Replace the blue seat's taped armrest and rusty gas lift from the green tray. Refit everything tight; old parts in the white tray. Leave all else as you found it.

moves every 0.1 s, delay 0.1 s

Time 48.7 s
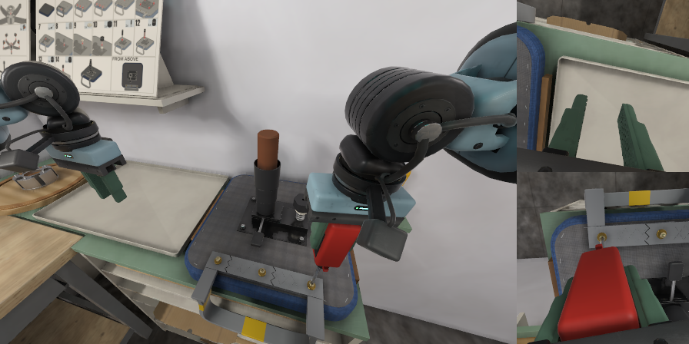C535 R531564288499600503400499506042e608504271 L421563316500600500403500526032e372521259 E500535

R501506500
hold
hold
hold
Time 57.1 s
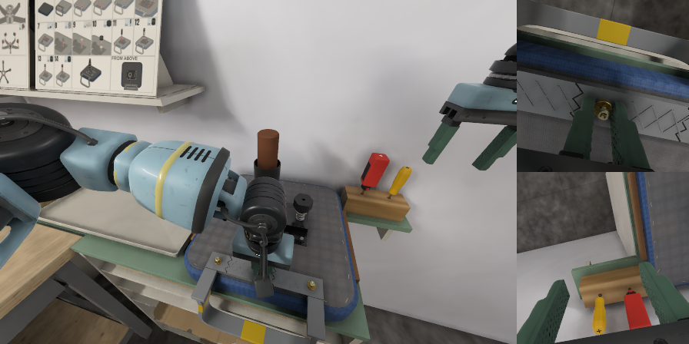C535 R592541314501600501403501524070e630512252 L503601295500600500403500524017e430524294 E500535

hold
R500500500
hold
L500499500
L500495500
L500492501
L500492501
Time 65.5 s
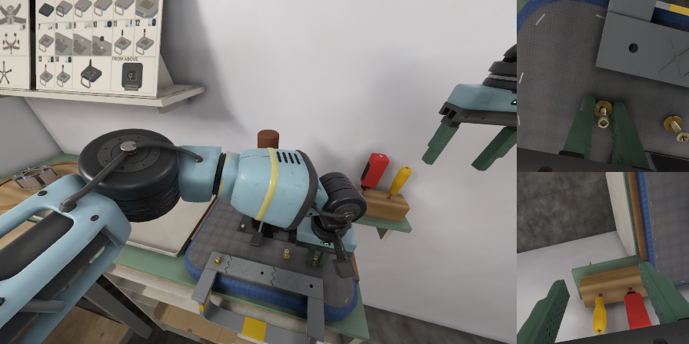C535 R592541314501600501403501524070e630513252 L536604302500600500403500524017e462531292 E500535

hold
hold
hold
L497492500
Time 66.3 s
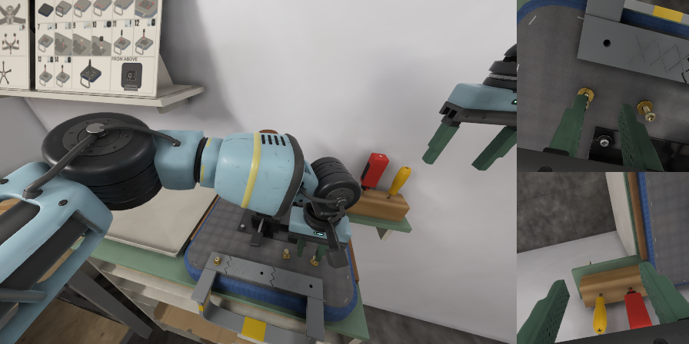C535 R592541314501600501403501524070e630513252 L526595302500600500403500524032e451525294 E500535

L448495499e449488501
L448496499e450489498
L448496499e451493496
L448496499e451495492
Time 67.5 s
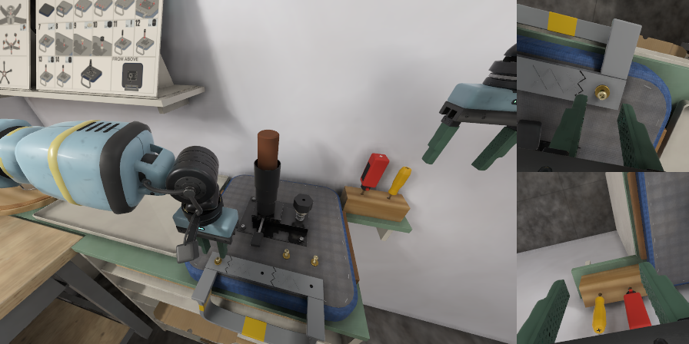C535 R592541314501600501403501524070e630513252 L476591301500600500403500524032e402520285 E500535

L500513501
L501526501
L501528501
L501521501
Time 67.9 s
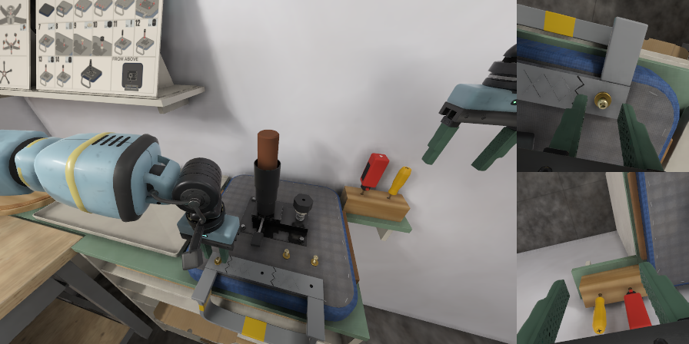C535 R592541314501600501403501524070e630513252 L477599302500600500403500524032e404525287 E500535

L500512500
hold
L500502499499500500468
hold
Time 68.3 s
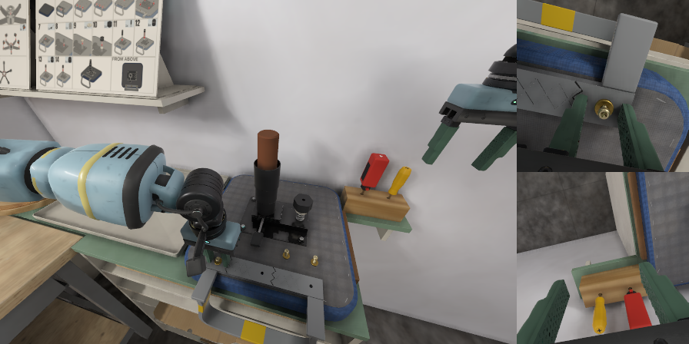C535 R592541314501600501403501524070e630513252 L477602302500600500403500523028e404526288 E500535

hold
hold
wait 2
L500498500
L500494500
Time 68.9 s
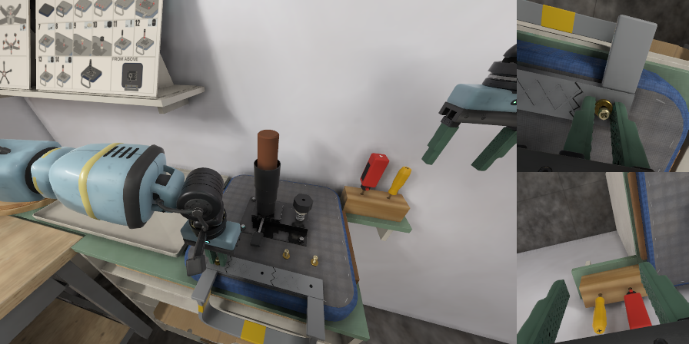C535 R592541314501600501403501524070e630513252 L477602302500600500403500523017e404526288 E500535

L500492500e501491498
L500493500e501491498
L500494500e500496499
L501493502
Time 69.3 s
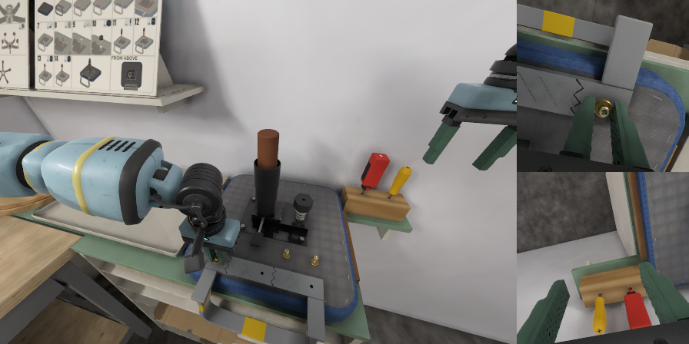C535 R592541314501600501403501524070e630512251 L477598301500600499403500524017e404523287 E500535

L502492510
L504490520
L506494528
L507500531
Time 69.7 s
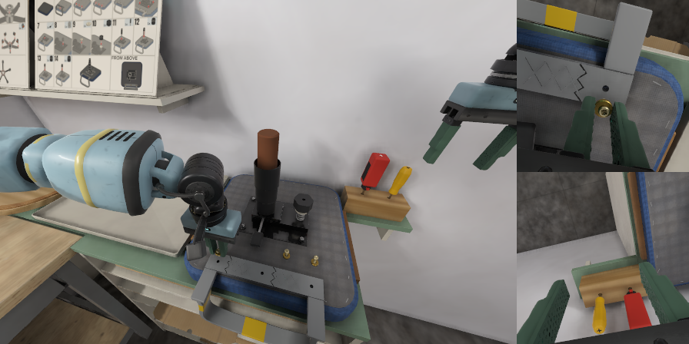C535 R592541314501600501403501524070e630512252 L478595307500600499403500523017e406523288 E500535

L506508524
L503513513
L501510505501500500500
L500504501
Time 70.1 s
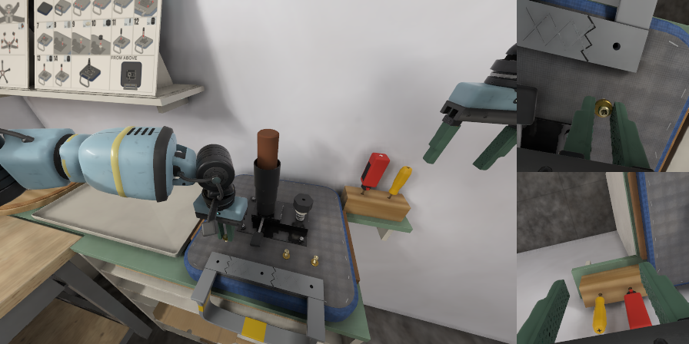C535 R592541314501600501403501524070e630512251 L480598316500600499403500524017e410526290 E500535

L500505500
L500511500
L500514500
L500513500
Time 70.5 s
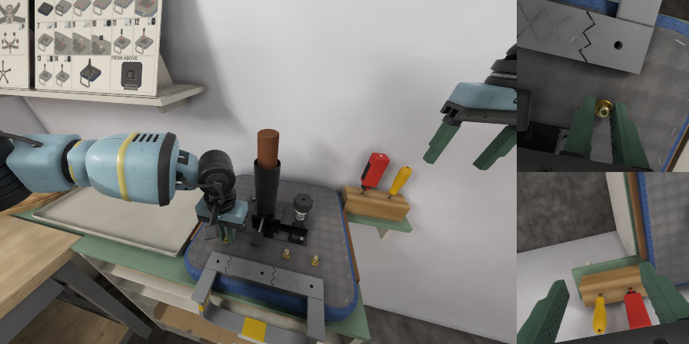C535 R592541314501600501403501524070e630512251 L480602316500600500403500523017e410528291 E500535

L500508499
Le502497500
hold
hold
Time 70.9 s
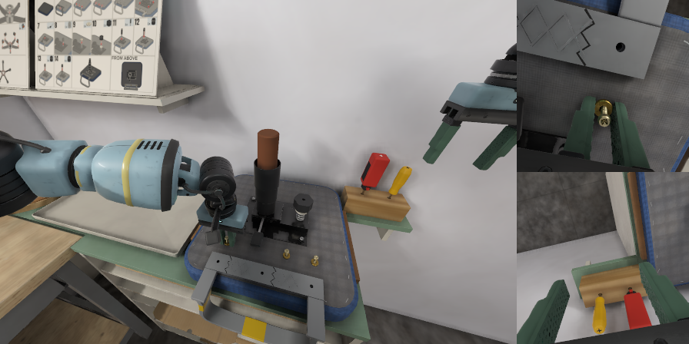C535 R592541314501600501403501524070e630512252 L480604316500600500403500523017e410528291 E500535

L500502500500500500515
hold
hold
L500502499
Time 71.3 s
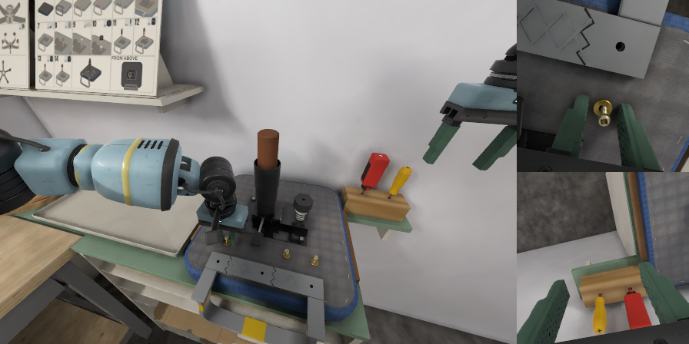C535 R592541314501600501403501524070e630512252 L480604316500600500403500523031e410528291 E500535

L501499499
L503485497499495501500
L506470495500488501506
L511474490500479500500
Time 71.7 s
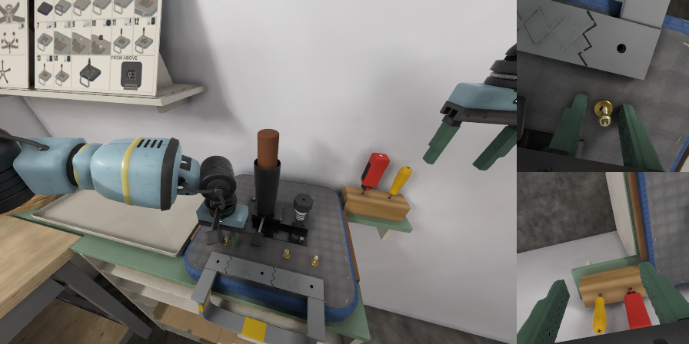C535 R592541314501600501403501524070e630512251 L481600315500600500402500518032e411525290 E500535

L515488486500471500508
L517496485500468500500e514489502
L517497485500467500504e516487500
L517497485500467500500
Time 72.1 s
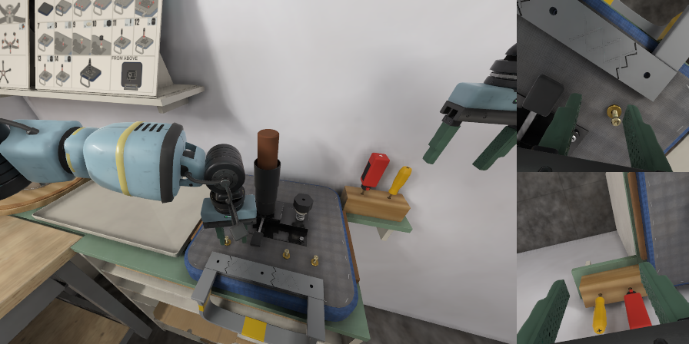C535 R592541314501600501403501524070e630512252 L487595310500600500403500476046e416520290 E500535

L516498484500468501504
L516496485500468500500
L516497485500467500504
L517497485500467500500e517487498
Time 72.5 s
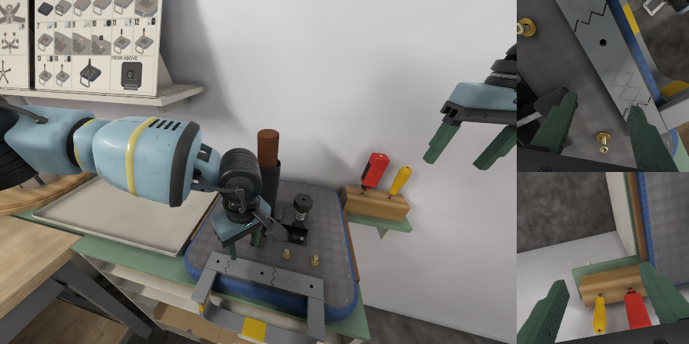C535 R592541314501600501403501524070e630512252 L494593303500600500426500433054e423516290 E500535

L517497485500467500504e519485497
L517497485500467500500
L516497486501470500500
L509499491500481500500
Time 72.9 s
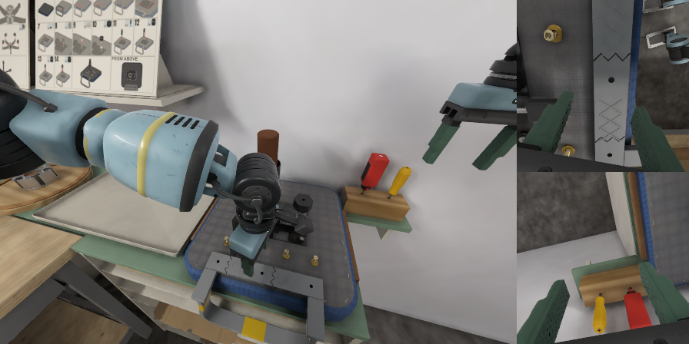C535 R592541314501600501403501524070e630513252 L502592297500600500466500406058e431511289 E500535

hold
hold
hold
hold
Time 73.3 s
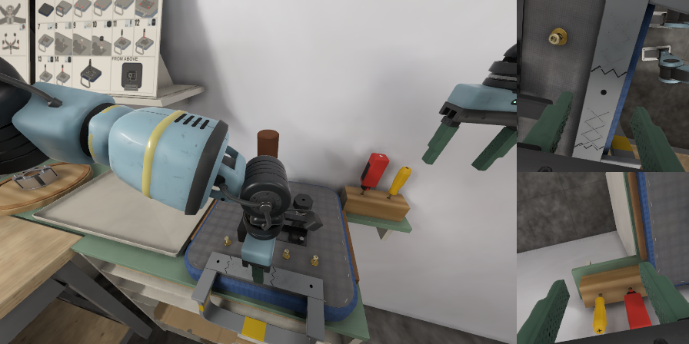C535 R592541314501600501403501524070e630512252 L503592295500600500477500403058e431510289 E500535

hold
L501514499
L501528499
L500530499
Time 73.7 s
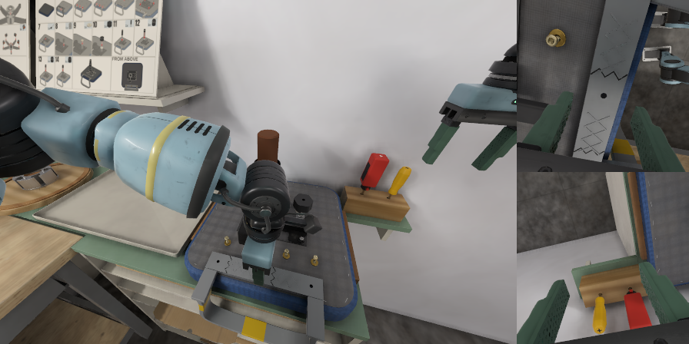C535 R592541314501600501403501524070e630512252 L503598295500600500476500403058e433513290 E500535

L500523500e506509504
L500513500
hold
hold
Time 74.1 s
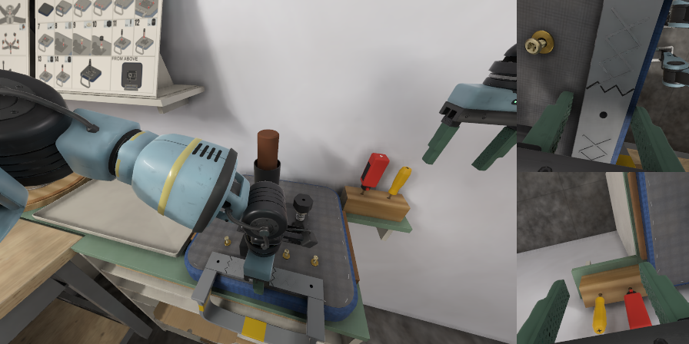C535 R592541314501600501403501524070e630512252 L503604295500600500477500403058e434516292 E500535

L500499500500500500460
L500500500500500500460
L500500500500500500460
L500500500500500500460
L500500500500500500490
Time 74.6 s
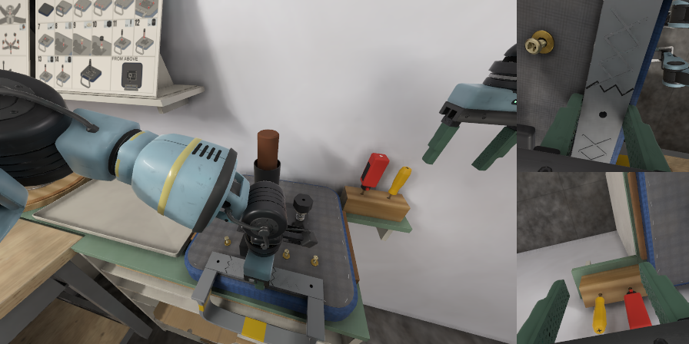C535 R592541314501600501403501524070e630512252 L503604295500600500477500403040e434516291 E500535

L500500500500500500490
L500500500500500500490
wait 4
L500484500
L499467501
L492457503
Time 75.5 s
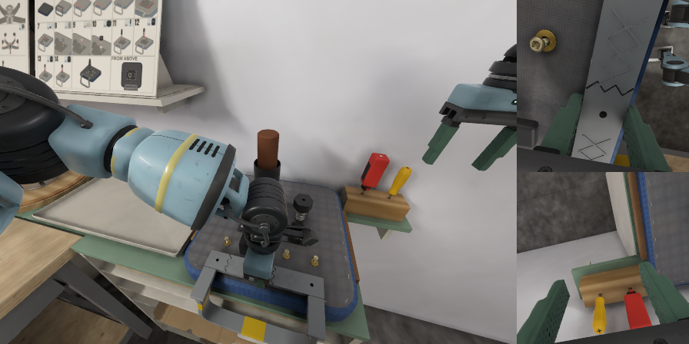C535 R592541314501600501403501524070e630512251 L503598295500600499476499403040e433513290 E500535

L484456505
L475456508e470478484
L469457509
L466457510
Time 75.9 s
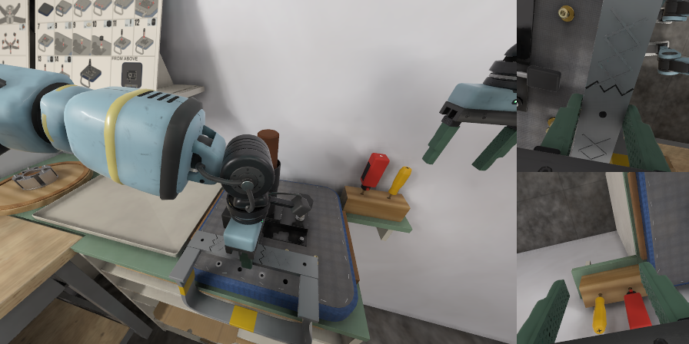C535 R592541314501600501403501524070e630512251 L493579297500600499476499403040e420505284 E500535

L465457510
L464458510
L463458510
L461462511e470493479
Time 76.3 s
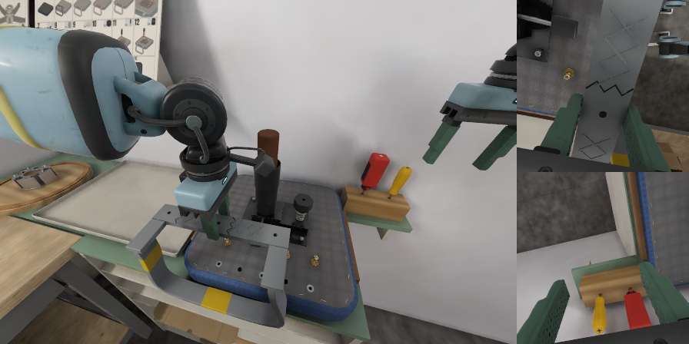C535 R592541314501600501403501524070e630512251 L478562301500600500476500403040e406501276 E500535

L458467512e471496480
L455473513500499501500e471502482
L453477515e472505483
L452484517e474507484
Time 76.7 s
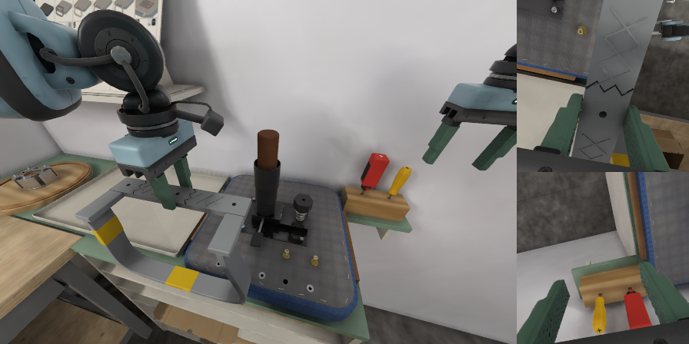C535 R592541314501600501403501524070e630512252 L459550307499600500476500403040e393501268 E500535

L451487518e475510485
L450491517e477512487
L450493518e479512488
L451494520502500499500e481511488
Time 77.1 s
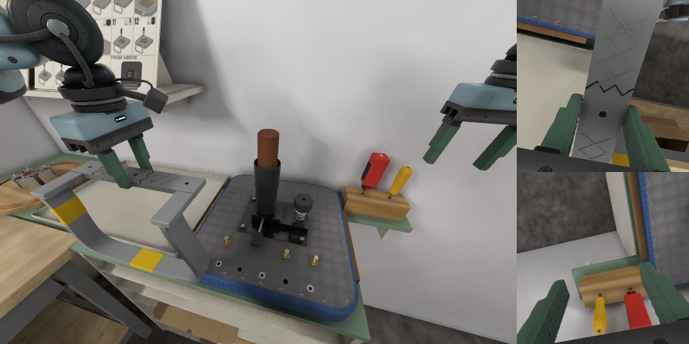C535 R592541314501600501403501524070e630512251 L438546314500600501476501403040e383506262 E500535

L451498522504500499500e482512488
L452501525507500498500e482514488
L454504528509500498500e483515488
L456507530512499497500e483517488
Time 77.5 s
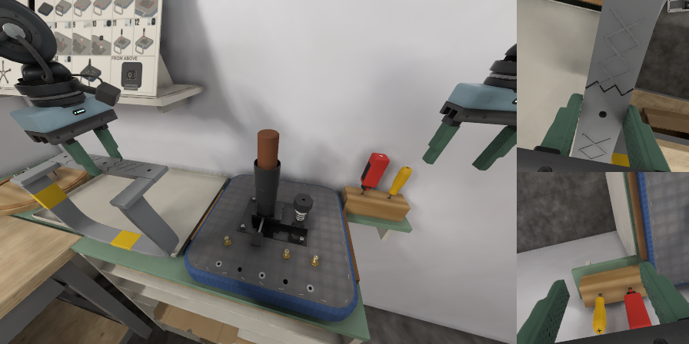C535 R592541314501600501403501524070e630512251 L417547325503599511476512404040e375512257 E500535

L457509531514499496500e483519488
L457509532515500496500e485518489
L457510532515501496500e487518490
L458510533515500496500e489517491
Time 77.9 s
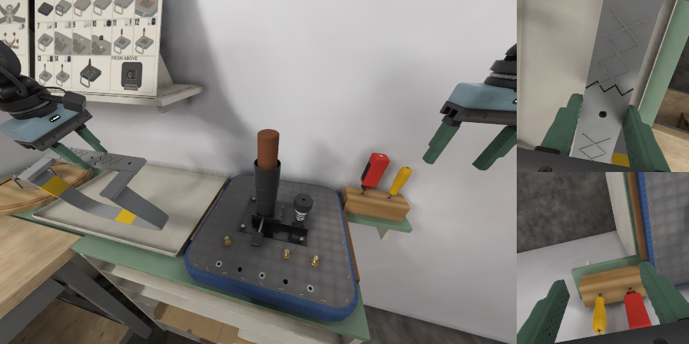C535 R592541314501600501403501524070e630512251 L398551339509594533477534409040e368520251 E500535

L458509533515500496500
L458508532515500497500
L458509532515500497500
L458508533516500496500
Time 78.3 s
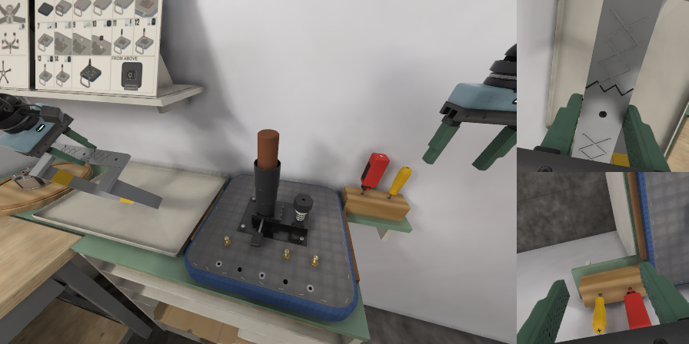C535 R592541314501600501403501524070e630512251 L380556353514584553479555419040e364528249 E500535

L461507530515500496500
L475503519510500498500
L492499507
hold
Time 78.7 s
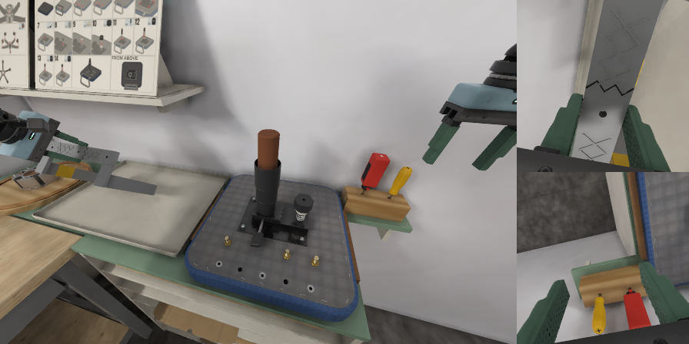C535 R592541314501600501403501524070e630512251 L368558361517575564481566428040e364532250 E500535

hold
hold
hold
L501498501
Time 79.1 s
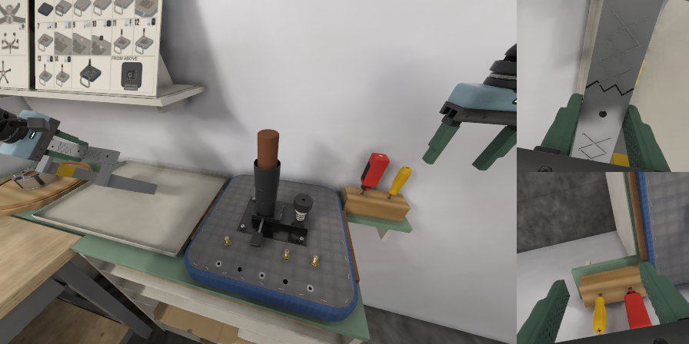C535 R592541314501600501403501524070e630512251 L368558361516575564481566428040e364532250 E500535

L502497501
hold
hold
hold
L500510501508500498500
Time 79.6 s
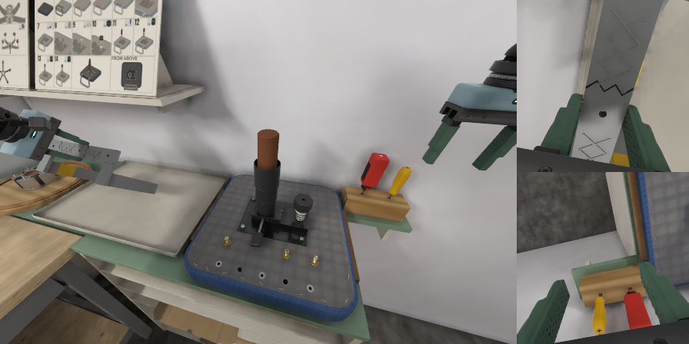C535 R592541314501600501403501524070e630512251 L369558362516575564481566428040e364531251 E500535

L500521502516500495500
L499527501518500494500
L500525501517500495500
L502525500517500495500
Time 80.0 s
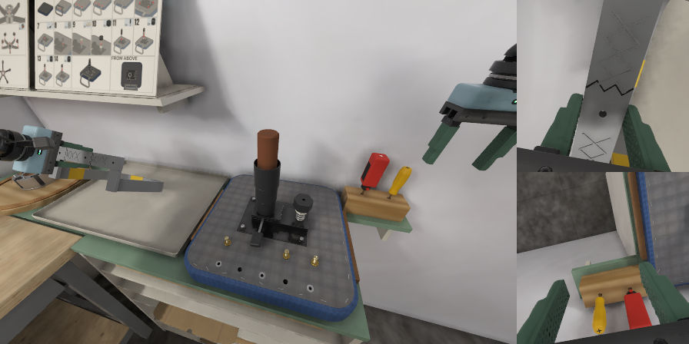C535 R592541314501600501403501524070e630512251 L369567363521558579485582444040e359540242 E500535

L502524500517500495500
L501520499514500496500
L499516499511500498500
L500514499510500498500
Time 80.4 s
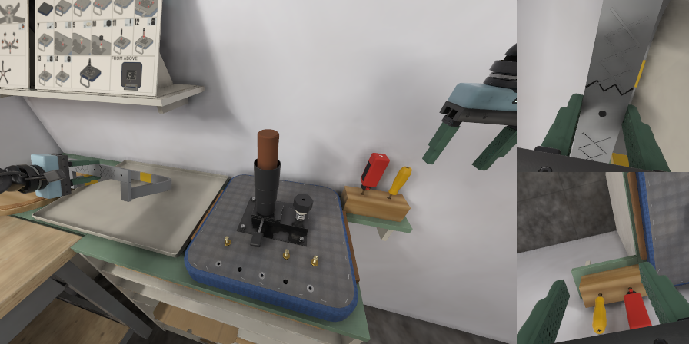C535 R592541314501600501403501524070e630512251 L369577363524538590491593464040e358547237 E500535

L500514499509500498500
L500511499507500498500
L499508500505500498500
L501506501505500499500
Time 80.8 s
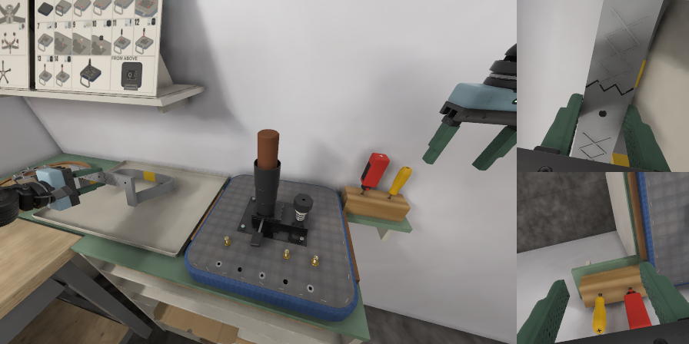C535 R592541314501600501403501524070e630512251 L369583363525527593493596474040e358554236 E500535

L501507500505499499500
L502507500505500499500
L502507500505501499500
L500509500505500499500
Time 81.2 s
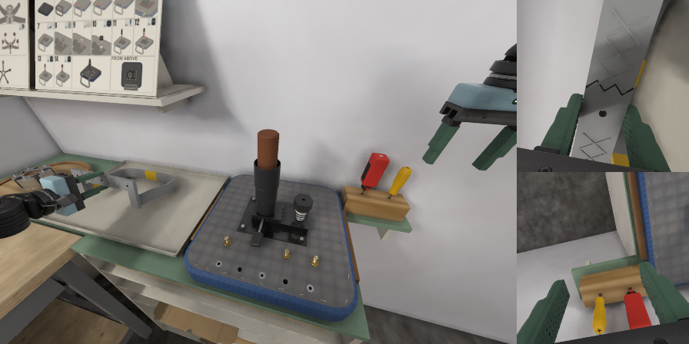C535 R592541314501600501403501524070e630512251 L370586363525519595495598481040e359563235 E500535

L498514500505499499500
L498518499505499499500
L499521499503500500500
L500521500500500501500
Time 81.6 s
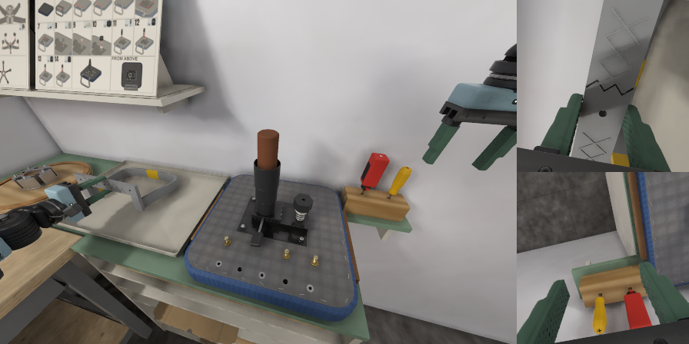C535 R592541314501600501403501524070e630512252 L369592363525509597499600491040e365581234 E500535

L501513501
hold
hold
L501502500
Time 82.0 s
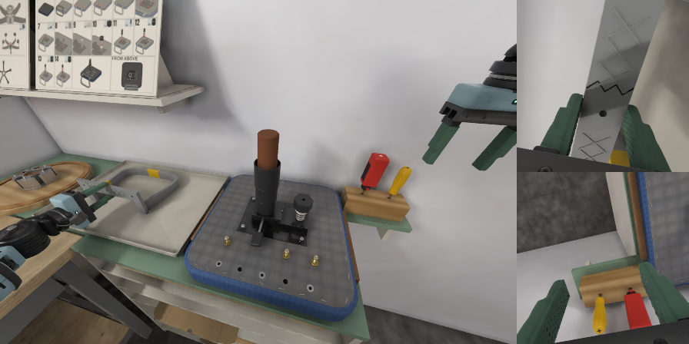C535 R592541314501600501403501524070e630512252 L369596363524507597500600493040e367585234 E500535

L501503500497501503520
hold
hold
hold
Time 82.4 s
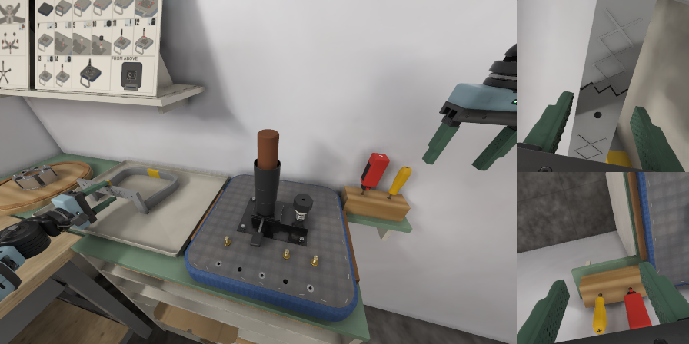C535 R592541314501600501403501524070e630512251 L369596363524509597497600491060e366584234 E500535

L499499496
L495496480498500498500e494497480
L493491467496500495500e488490466
L500481472490498486500e478459473
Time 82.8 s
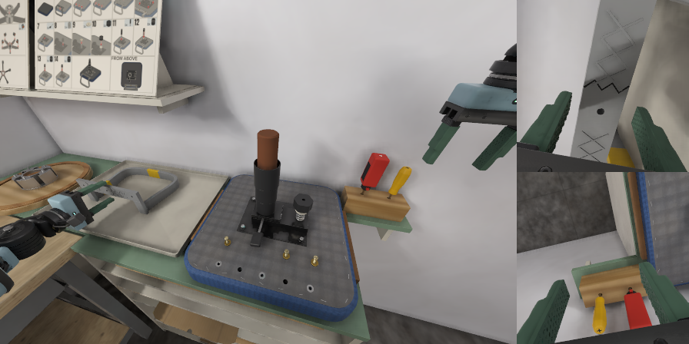C535 R592541314501600501403501524070e630512251 L368595357525511596499599489060e363581226 E500535

L511474485484497479500e475433490
L512475494484497479500e483437500
L509484496487497483500e492458502
L508485497489497486500e496471501
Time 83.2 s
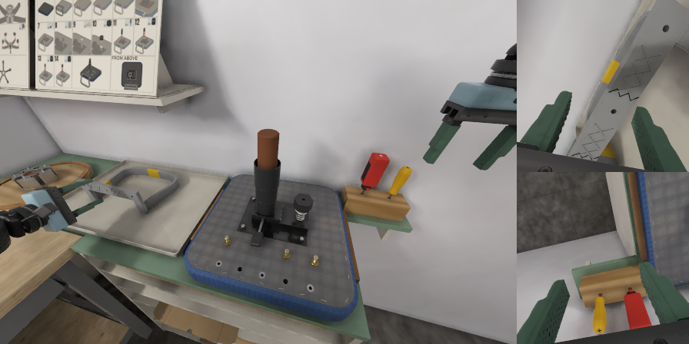C535 R592541314501600501403501524070e630512251 L371586351526524594526592470060e355557224 E500535

L508485497489498486500
L508482497488498484500
L509483497487497483500
L510481497487497483500
